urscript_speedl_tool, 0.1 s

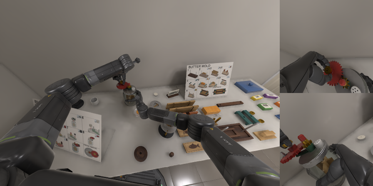R -74 569 515, -78 37 51, 55 0 84, 96, tips 15 -11 122, 21 113 119, 4 113 122, -13 110 120, -28 106 101. L -135 438 540, -1 100 1, 69 1 -72, 24, tips 15 -25 125, 24 -64 126, 6 -64 125, -10 -41 66, -21 -39 59. Base. Head 7 46. Camera 652, 0 72 69, 100 0 0

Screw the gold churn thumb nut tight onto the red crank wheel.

speedl(in_tool([0.000, 0.000, 0.000, 0.00, 0.00, 0.00]), a=5) # right
rq_move(6) # right
set_thumb([0.000, 0.000, 0.000]) # right
set_index([0.000, 0.000, 0.000]) # right
set_middle([0.000, 0.000, 0.000]) # right
set_ring([0.000, 0.000, 0.000]) # right
set_little([0.000, 0.000, 0.000]) # right
speedl(in_tool([-0.001, 0.004, 0.001, -0.01, 0.01, 1.86]), a=5) # left
rq_move(240) # left
set_thumb([0.010, -0.112, -0.051]) # left
set_index([-0.010, 0.058, -0.020]) # left
set_middle([0.002, 0.054, -0.020]) # left
set_ring([0.000, 0.000, -0.020]) # left
set_little([0.007, 0.001, -0.026]) # left
set_base([0.000, 0.000, 0.00])
set_head([0.00, 0.00])
